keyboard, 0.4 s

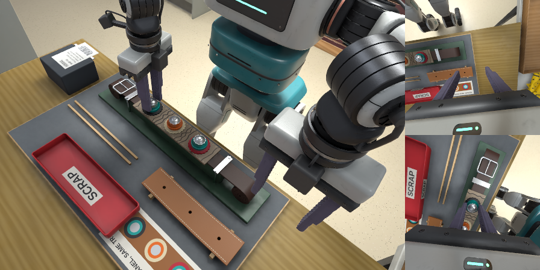R -94 499 483, 0 100 0, 50 0 87, 35. L 156 401 173, 0 100 0, 74 0 -67, 78. Base. Camera 602, 6 79 60, 100 -7 0

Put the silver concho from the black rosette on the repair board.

R> x16
